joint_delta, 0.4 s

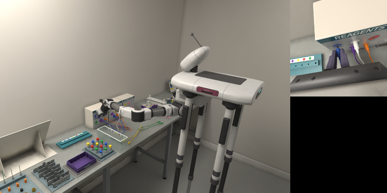R joints -70 91 95 87 102 47 159, 891 255 133, 64 -2 -77, -2 -100 0, 12. Torso joints 674. Base. Camera -394 1360 966, 54 -76 -35, -80 -60 6

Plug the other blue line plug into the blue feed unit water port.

R516498499476493500510489
